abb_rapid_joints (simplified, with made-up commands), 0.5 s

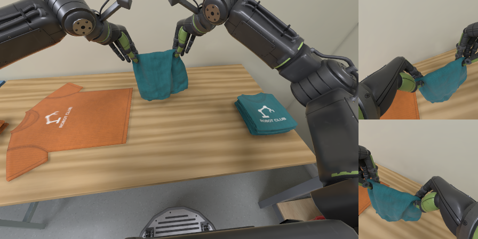R joints 91 27 -66 85 65 -70 55, 616 -38 268, 11 36 -92, 98 11 16, 3, tips 12 35 125, 18 52 126, 4 53 125, -13 47 122, -27 49 110. L joints 107 40 -89 96 70 -63 75, 596 104 265, 17 -34 -92, -98 -10 -15, 3, tips 15 -34 125, 21 -52 126, 4 -52 126, -13 -47 121, -28 -49 109. Torso joints 339. Base. Head -5 50. Camera 100 -6 503, 64 -6 -77, -9 -100 0
T_ROB_R: MoveAbsJ [90.9,27.4,-66.2,84.7,64.9,-69.8,55.4], v10, fine, tool0;
T_ROB_R: g_MoveTo 2.9;
T_ROB_R: Set_thumb [12.4,34.8,124.9];
T_ROB_R: Set_index [18.2,52.2,125.9];
T_ROB_R: Set_middle [4.5,53.2,125.4];
T_ROB_R: Set_ring [-12.8,47.0,121.8];
T_ROB_R: Set_little [-27.3,49.4,109.5];
T_ROB_L: MoveAbsJ [106.8,39.8,-89.2,96.3,69.6,-63.3,74.8], v10, fine, tool0;
T_ROB_L: g_MoveTo 2.9;
T_ROB_L: Set_thumb [14.7,-34.3,125.5];
T_ROB_L: Set_index [21.2,-52.0,126.2];
T_ROB_L: Set_middle [4.3,-52.5,126.0];
T_ROB_L: Set_ring [-13.0,-46.5,121.4];
T_ROB_L: Set_little [-27.5,-49.0,109.3];
Set_torso [338.9];
Set_base [0.0,0.0,0.0];
Set_head [-5.0,50.0];

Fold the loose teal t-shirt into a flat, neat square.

T_ROB_R: MoveAbsJ [94.3,24.1,-66.6,77.7,69.9,-76.0,50.0], v60, fine, tool0;
T_ROB_R: g_MoveTo 0.0;
T_ROB_R: Set_thumb [16.9,59.1,115.8];
T_ROB_R: Set_index [19.3,37.7,120.0];
T_ROB_R: Set_middle [4.7,47.7,123.0];
T_ROB_R: Set_ring [-12.8,46.9,121.8];
T_ROB_R: Set_little [-27.1,50.2,109.5];
T_ROB_L: MoveAbsJ [109.5,36.5,-89.5,91.3,76.3,-69.9,71.4], v40, fine, tool0;
T_ROB_L: g_MoveTo 0.0;
T_ROB_L: Set_thumb [17.2,-60.7,116.0];
T_ROB_L: Set_index [19.6,-37.0,120.2];
T_ROB_L: Set_middle [4.7,-44.8,122.1];
Set_base [0.2,0.1,0.0];
Set_head [-5.1,49.9];
